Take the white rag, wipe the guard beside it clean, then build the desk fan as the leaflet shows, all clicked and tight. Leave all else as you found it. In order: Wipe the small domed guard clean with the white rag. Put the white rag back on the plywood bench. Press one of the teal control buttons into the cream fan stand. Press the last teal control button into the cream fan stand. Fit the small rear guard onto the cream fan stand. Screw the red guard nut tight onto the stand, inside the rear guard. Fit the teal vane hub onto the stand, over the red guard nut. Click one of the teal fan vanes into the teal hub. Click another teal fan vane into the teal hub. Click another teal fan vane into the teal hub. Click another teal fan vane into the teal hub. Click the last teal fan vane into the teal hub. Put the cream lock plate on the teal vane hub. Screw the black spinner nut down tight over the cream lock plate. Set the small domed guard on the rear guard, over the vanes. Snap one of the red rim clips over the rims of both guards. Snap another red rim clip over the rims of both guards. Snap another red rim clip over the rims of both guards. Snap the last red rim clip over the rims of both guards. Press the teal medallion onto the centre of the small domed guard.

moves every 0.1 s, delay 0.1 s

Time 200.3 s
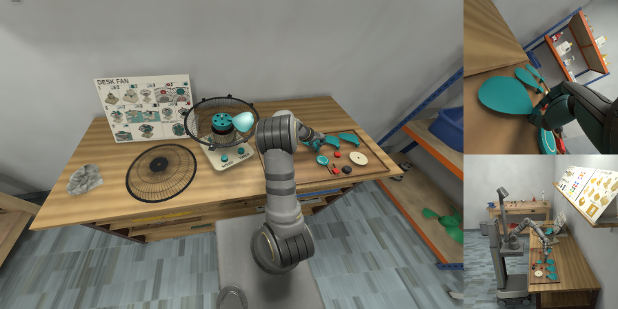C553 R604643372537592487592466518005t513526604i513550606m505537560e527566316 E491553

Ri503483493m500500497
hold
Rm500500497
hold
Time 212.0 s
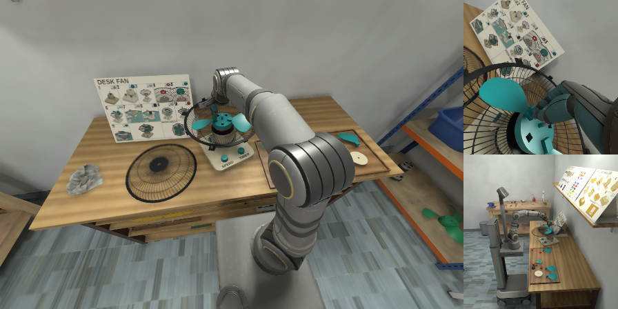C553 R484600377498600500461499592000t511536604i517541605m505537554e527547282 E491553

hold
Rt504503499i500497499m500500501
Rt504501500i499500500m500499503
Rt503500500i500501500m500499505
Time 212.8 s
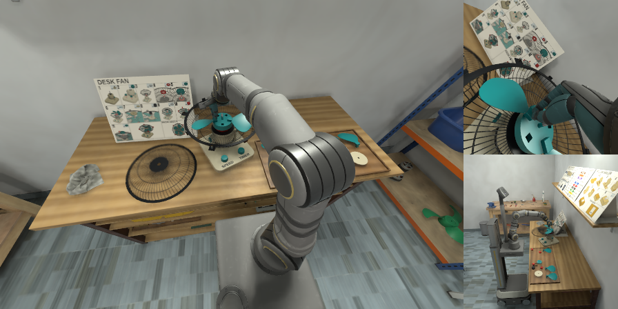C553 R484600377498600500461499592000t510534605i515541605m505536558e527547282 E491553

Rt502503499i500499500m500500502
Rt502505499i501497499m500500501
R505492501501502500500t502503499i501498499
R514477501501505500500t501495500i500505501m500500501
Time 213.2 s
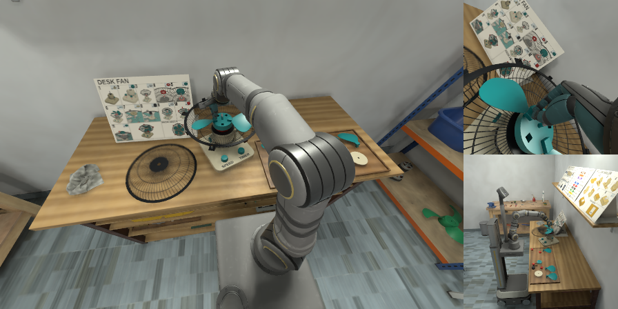C553 R484599377498600500461499592000t511535604i516543605m505536560e528547282 E491553

R528469500502510500500t501486500i498515501m500500502
R544477500503515499500t501483500i498518500
R556490499504519499500m500500502
R561498499504521498500t500493500i499507499
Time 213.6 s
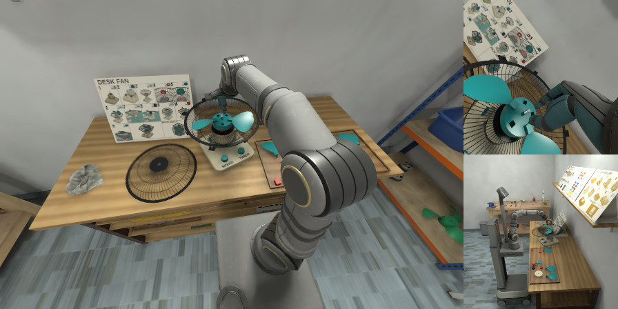C553 R498591377499600504477496597015t512520604i514559606m505536562e534546277 E491553

R561500499504521498500
R560501500504521497500i499500500e519500486
R560501500504522497500t500501500
R559501500504522497500t501501500
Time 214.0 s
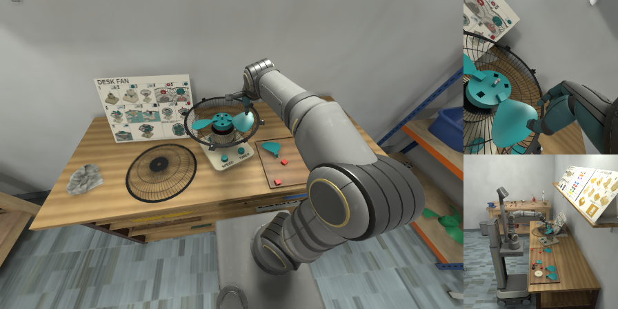C553 R520591377503600509503491600018t512518604i513561605m505536563e541546271 E491553

R560502500504522496500
R560503501503521496500
R559507501503521496500
R559513500503521496500
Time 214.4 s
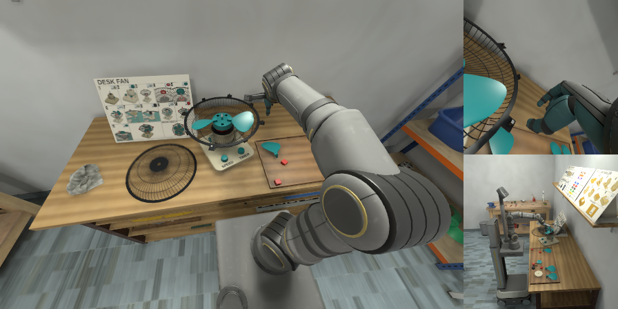C553 R542592377510599512529486595018t513518604i513561606m505536563e542546268 E491553

R558519500502521495500
R557524500502521495500
R557527501502521495500
R557528501502521496500
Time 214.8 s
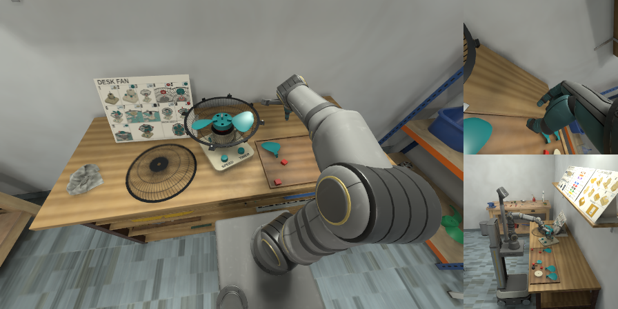C553 R563600377518598511552481583018t513518604i513561606m505536563e540546271 E491553

R556528501502521496500
R556528500501521495500
R556528500501520495500
R557528501501520495500
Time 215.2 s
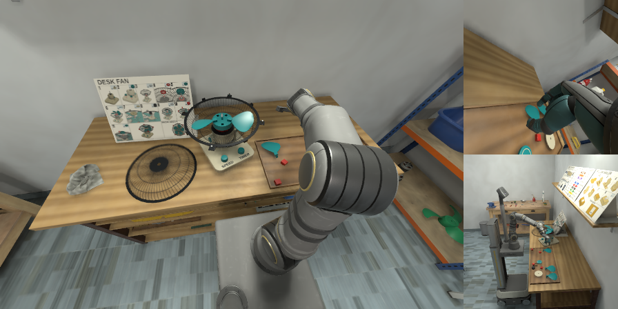C553 R584610376526596506571477567018t513518604i513561606m505536563e536547282 E491553

R556528501501520495500
R557528502501521495500e488519551
R556528501500521495500
R556528502500521495500
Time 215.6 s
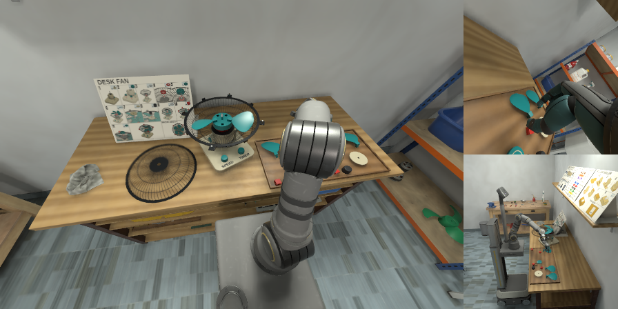C553 R602619376531595501583473549018t513518604i513561606m505536563e533550294 E491553

R557528502500520495500
R557528502500520495500
R550525502499518495500
R536519501499513496500
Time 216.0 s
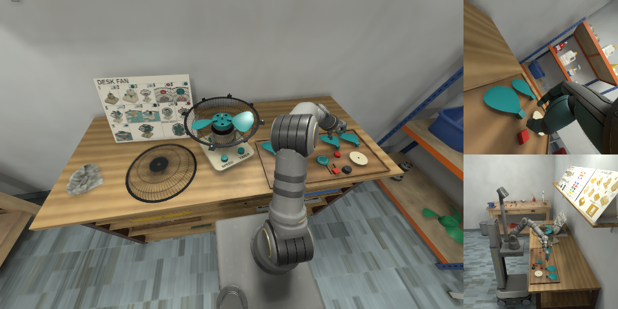C553 R625630376536593490591467524018t513518604i513561606m505536563e537565316 E491553

R521511501500508498500
R509505500
R503502501
R501500501
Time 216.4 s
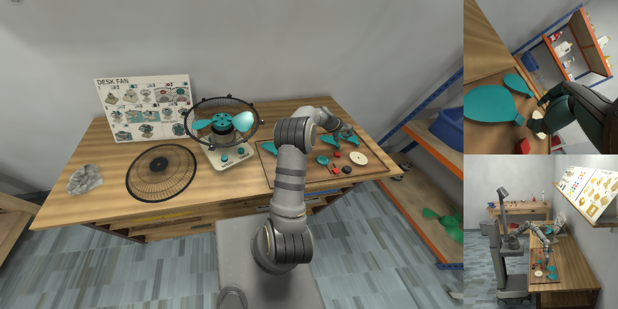C553 R630634376536592487592466518018t513518604i513561606m505536563e540570320 E491553

hold
hold
hold
R500509500499500499500
R500518501
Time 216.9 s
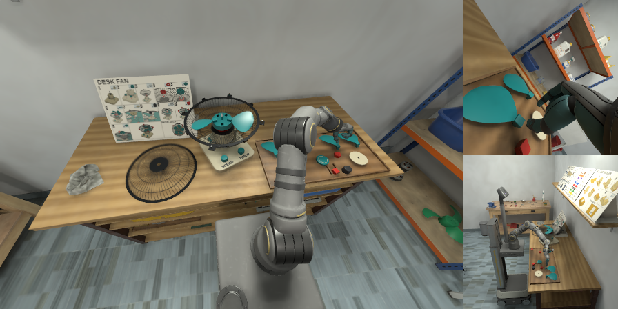C553 R630634376537592487592466518018t513518604i513561606m505536563e540571321 E491553

R500523501
R500520501
R500515500
R500511500
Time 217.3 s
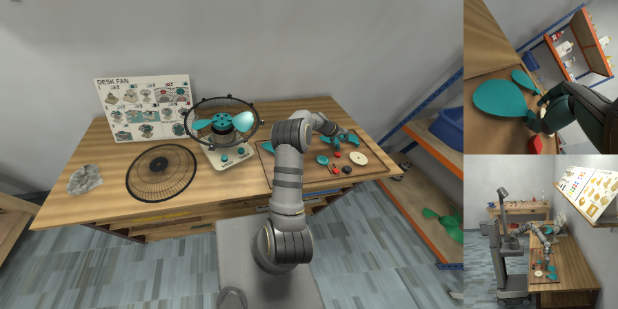C553 R630642376537592486592465518018t513518604i513561606m505536563e539575324 E491553

R500506500
hold
hold
Rt500502500i500497500
Rt500504500i500494500
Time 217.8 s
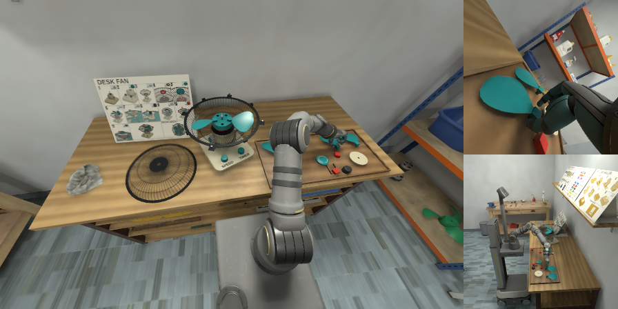C553 R630643376537592486592465518017t513519604i513560606m505536563e539575324 E491553

Rt500504500
Rt500504500i500494500
Rt500504500i500494500
Ri500494500
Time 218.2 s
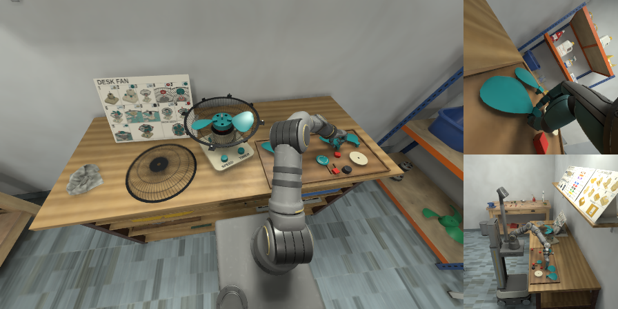C553 R630643376537592487592465518009t513523604i513553606m505536563e539575324 E491553

Rt500503500i501494500
Rt499504500i500498499
Rt500505499i501493498m500500499
Rt501511497i502488495m500500497
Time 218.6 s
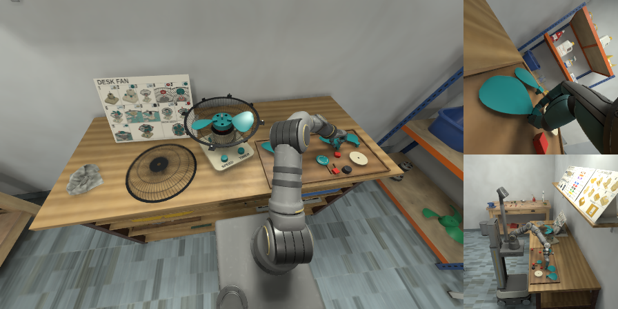C553 R630643376537592487592465518006t513525605i513551606m505536563e539575324 E491553

Rt502515494i503483493
Rm500500497
Rt502516495i503484494m500500497
hold
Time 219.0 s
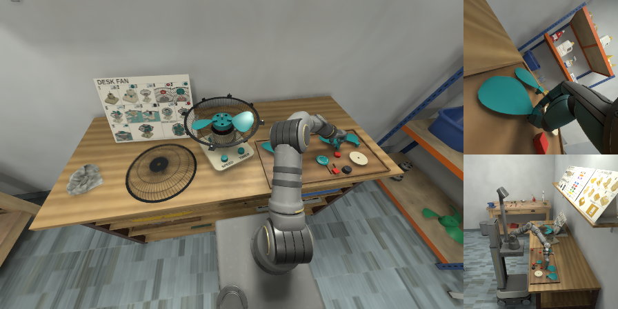C553 R630643376537592487592465518005t513526604i513549605m505537559e539575324 E491553

Rm500500497
hold
R499497500
R492480501501499500500i502483493m500500498
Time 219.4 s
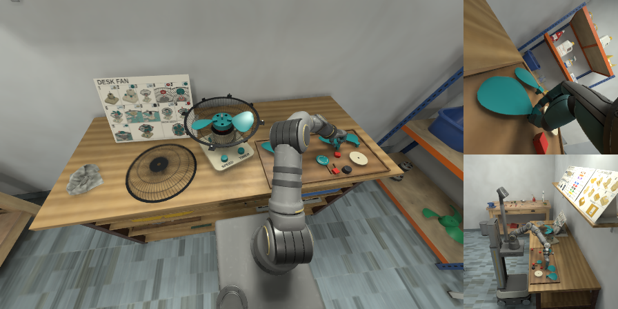C553 R630643376537592487592465518004t513526604i514549606m505537556e539575324 E491553

R482462501501497501500
R466454502501496502500
R454459502500495504500m500501498
R447464503500494504500
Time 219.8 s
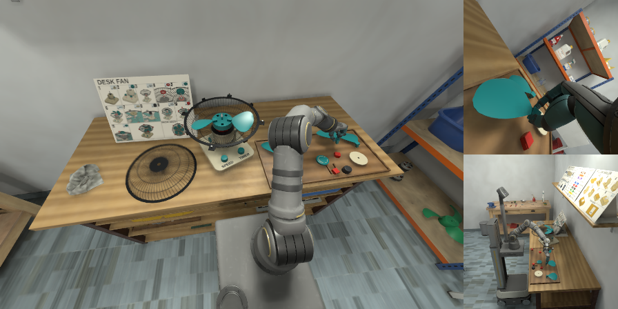C553 R620629377536593490592467522004t513526604i516549606m505537554e534565316 E491553

R445466503501494505500
R444466503501494505500
R444467504500494505500
R444467504500494505500t504516495
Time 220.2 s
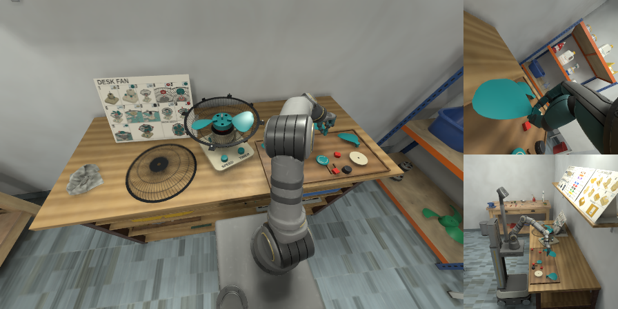C553 R600617378531595494591472529005t513526604i516549606m505538553e529556304 E491553

R444467504500494505500
R444466503500494505500
R444467503500495505500
R444467504500495505500
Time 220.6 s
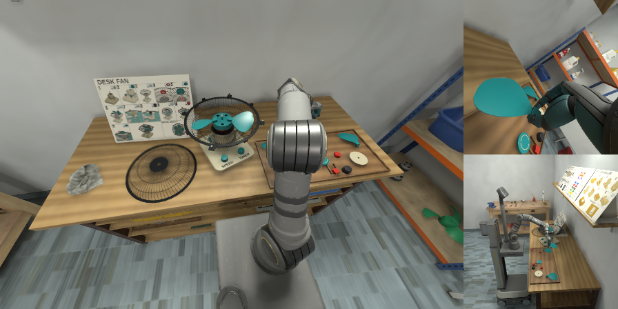C553 R579605380526596496590477536005t514526604i516549606m505538553e528551294 E491553

R444467504500494505500
R443467504500494504500
R443469504500494505500
R441475504500494505500
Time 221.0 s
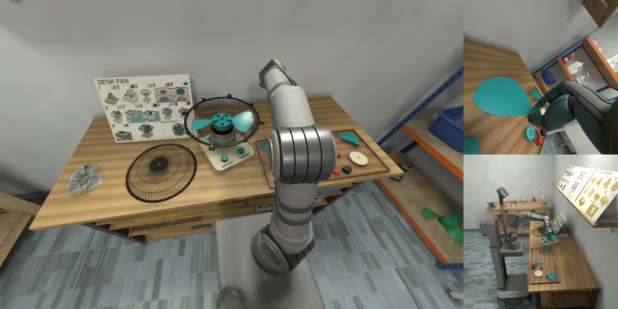C553 R559593381521598499589481542005t514526604i516549606m505538553e527549290 E491553

R439481505499494505500
R437488505499493505500
R437492505499493505500
R437495504500494506500
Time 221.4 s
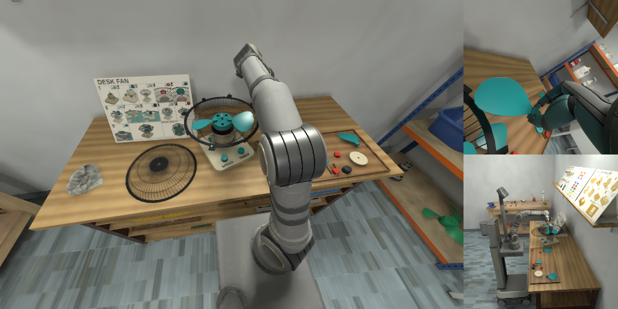C553 R536588383515599500586487550005t514526604i516549606m505538553e523550291 E491553

R436498504500494506500
R436499505500494506500t504516494
R437500505499493506500
R437500505499493506500
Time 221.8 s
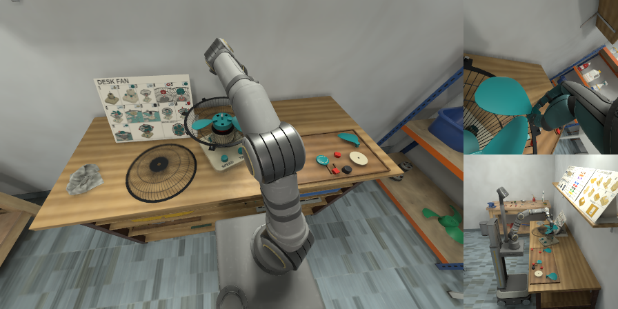C553 R512587384508600500583493556005t516526604i516549606m505538553e516554295 E491553

R437502504499493506500
R440508504499494505500
R447516504500495505500
R466520503500496503500
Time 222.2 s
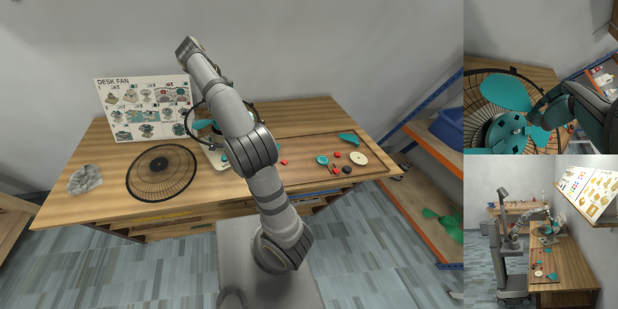C553 R490590386502600499578499562005t517526604i515549606m505538553e508561301 E491553

R484520501500498502500
R497513500
R501507500
Rt500516495
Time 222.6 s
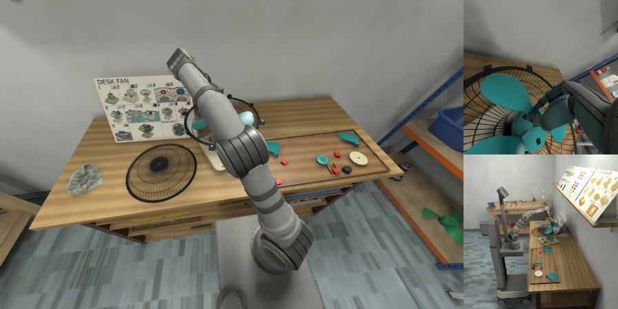C553 R485596386501600499577500564005t517526604i515549606m505538553e507562301 E491553

hold
hold
hold
hold
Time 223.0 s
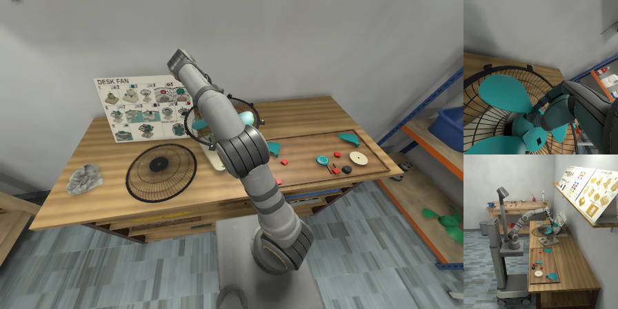C553 R486596386501600499577500564005t516526604i515549606m505538553e507561301 E491553

hold
R502502500506499499500
R503505499512499498500
R504507497516498497500
R504506497516498496500
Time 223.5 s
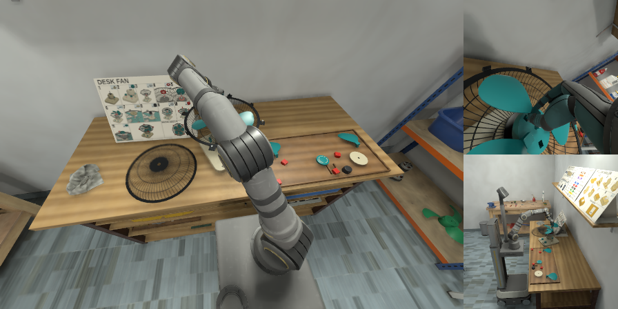C553 R486597386503599511576491564005t516526604i515549606m505538553e508558295 E491553

R503504498511498497500
R501502499506499499500
R501502500
R501504500
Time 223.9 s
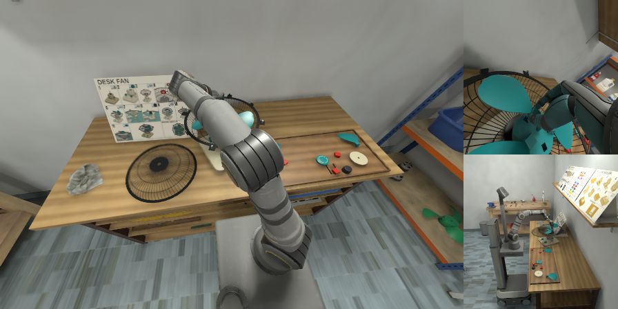C553 R487598386505598521575482564005t516526604i515549606m505538553e509555291 E491553

R501504500
R501503500
R500501498
R500501496499500500500
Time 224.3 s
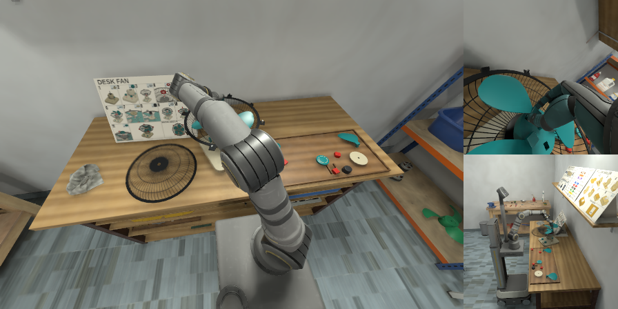C553 R487600386505598521575482564005t516526604i515549606m505538553e510555291 E491553

R500500497498500500500
R501501500495500501500
R502502504490500502500
R502503507485500503500
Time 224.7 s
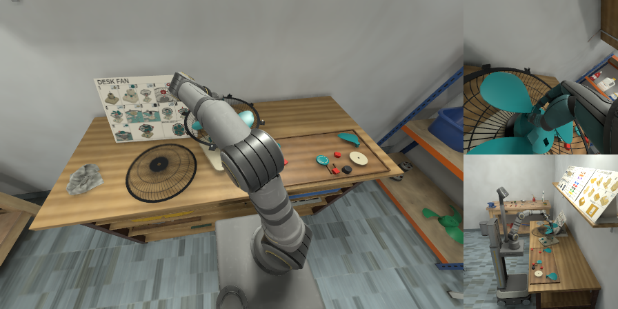C553 R486600385504599516575487565005t516526604i516549606m505538553e509556292 E491553

R503504508484500503500
R503505507486500503500
R502503504
hold
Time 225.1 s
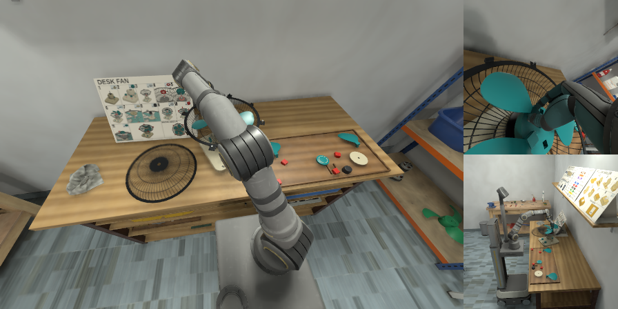C553 R487602387501600499575500566005t516526604i516549606m505538553e508560299 E491553

R501500500499500501500
hold
hold
hold
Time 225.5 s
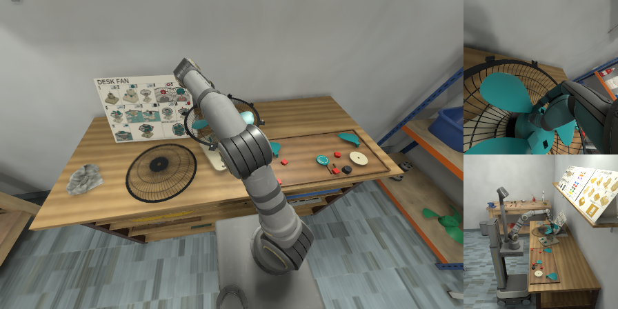C553 R487602387500600498575502566005t516526604i516549606m505538553e508560300 E491553

R501502501
R502504501
R502505501
R502504501
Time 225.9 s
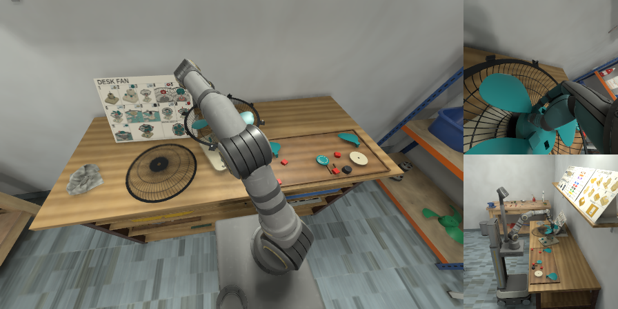C553 R487603387500600498575501566005t516526604i516549606m505538553e508560300 E491553

R501503500
R501502500t501512496i500487495
Rt500504499i500496499
Rt500499500i500501500
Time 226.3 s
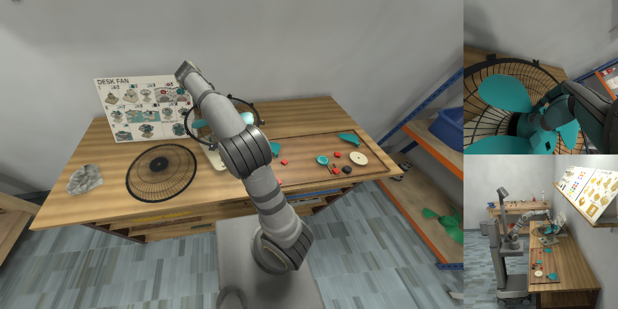C553 R487604387500600498575501566005t516526604i514549606m505538553e508560300 E491553

Rt500499500i501501500
Rt500498500i501502500
Rt500498500i501502500
Rt499495500i500507500m500500501
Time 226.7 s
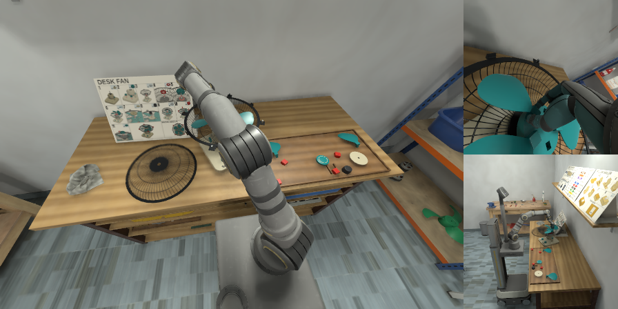C553 R487604387500600498575501566009t516523604i516552606m505538553e508560300 E491553

Rt498495500i498506500m500499505
Rt498498500m500500505
Rt498501500m500500505
R501499500i498501499m500500505
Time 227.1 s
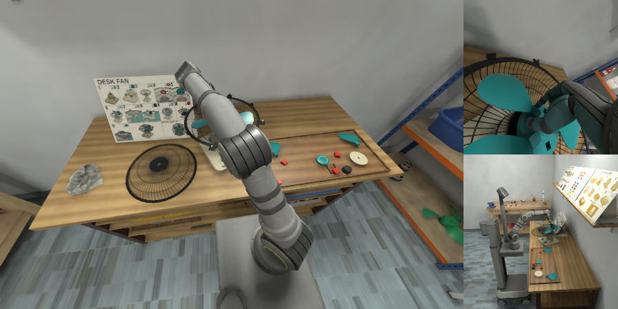C553 R487604387500600498575501566015t514520604i514557606m505537558e507560300 E491553

R501493500t499501500
R501487500i499500500
R501487500t499500500
Rm500500501
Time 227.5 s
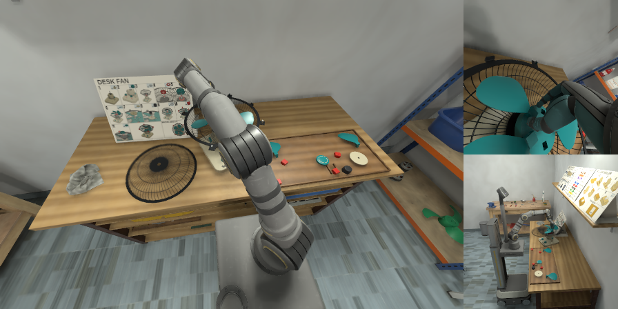C553 R487601387500600498575501566014t513521604i513558606m505537562e508560300 E491553

hold
R501499501
Rt500502500i500496500
Rt500505500i500494500
Ri500493500
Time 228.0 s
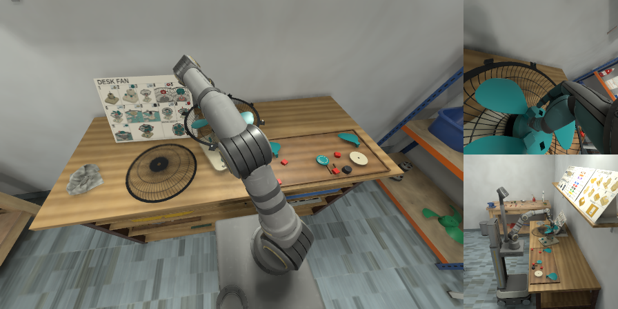C553 R487600387500600498575501566011t513522604i513555606m505537562e508561300 E491553

Rt500504500i501493500
Rt500504500i501493500
Rt500504500i501493500
Rt500504500i501493499
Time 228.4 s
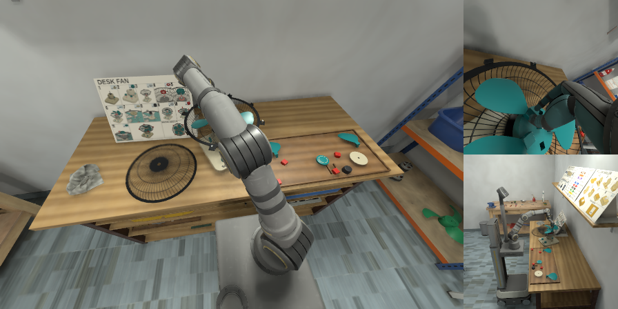C553 R487600387500600498575501566002t513528604i514547606m505537562e508561300 E491553

Rt500504500
R501500500t499504500
R501502500t500504500
R501505500t500504500
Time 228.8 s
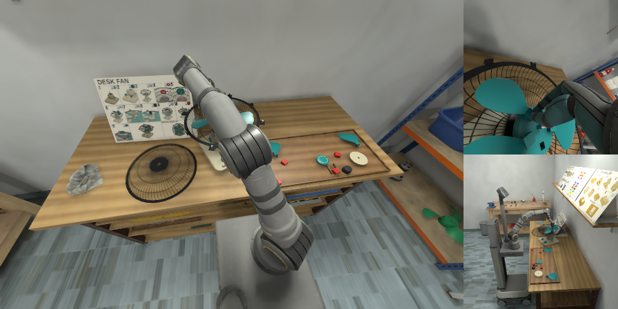C553 R487600387500600498575501566000t513532605i514543605m505537562e508561300 E491553

R501507500t500505500
R501508500t500503499i500498499
R501511500t500509497i501491497m500500498
R501513501t501514494i502485494m500500497
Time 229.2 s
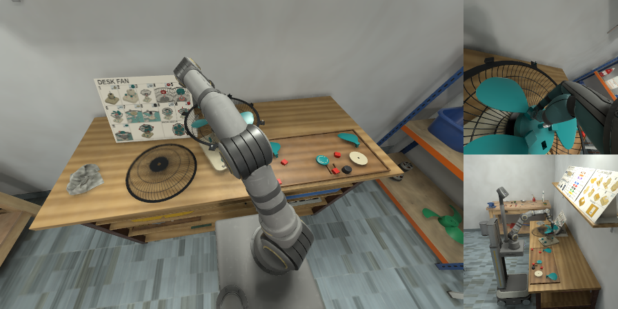C553 R487601387499600499575501566000t513533605i514543605m505537562e508560300 E491553

R501514501499500499500t501517493i503483492
R501515502t501516493m500500497
R502515502m500500497
R502514502
R502509501m500500497
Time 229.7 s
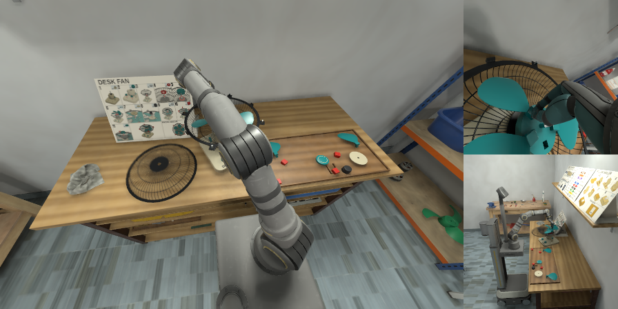C553 R487602387499600500575501566000t513534604i515541605m505537558e508560300 E491553

R502504501i502485493
R502499501m500500498
R502494501m500500498
R502494500m500500498
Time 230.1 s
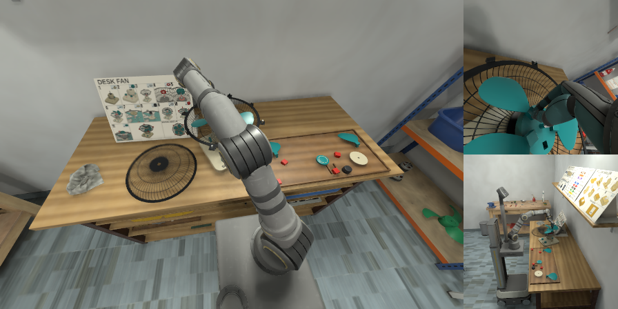C553 R487601387500600498575501566000t512535604i514541605m505537555e508561300 E491553

Rm500501498
hold
hold
R511482500500501499500t503515494
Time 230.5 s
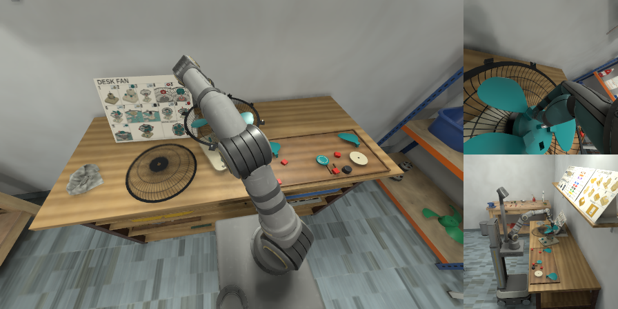C553 R487600387500600498575501566000t511535604i514541605m505538553e508561300 E491553

R524468500500502499500t503508497i502493497m500499502
R542469499501504498500t502494500i500507500m500500505
R555484498501505497500t501485501i498518501m500499509
R563495498501506495500t501485501i498518501
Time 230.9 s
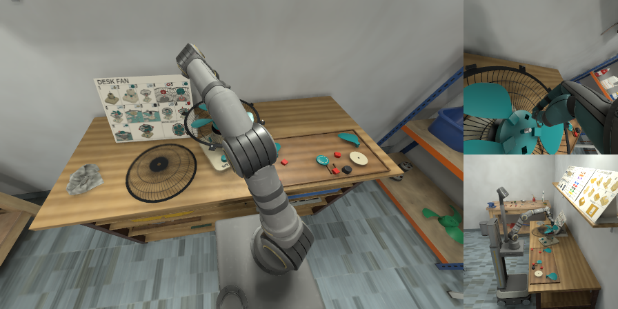C553 R497591387502600499577499564000t513533604i515544605m505537556e512557298 E491553

R567499498501506495500i498513500
R566501498501506495500
R567501498501506495500
R566502498500506495500t500499500i500501500
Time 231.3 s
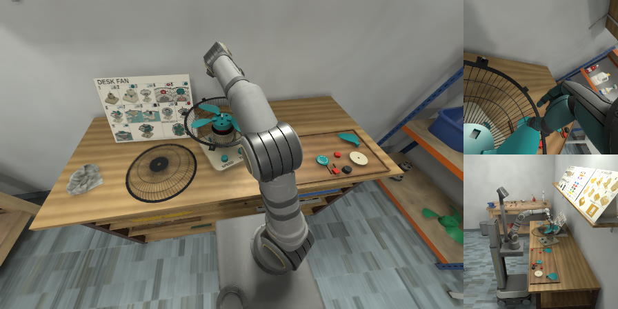C553 R520591386508600500581494558016t513520605i513559605m505537562e520552293 E491553

R566502498500506495500
R565507498500506496500
R564511498500506496500
R563517498500506495500
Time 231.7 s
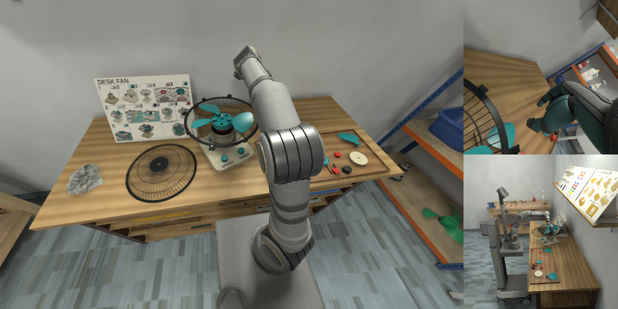C553 R544593385513599499585489551017t513519605i513560605m505537562e526550291 E491553

R562520498501506495500
R562522498501506495500
R562522498500506496500
R562523499500506496500
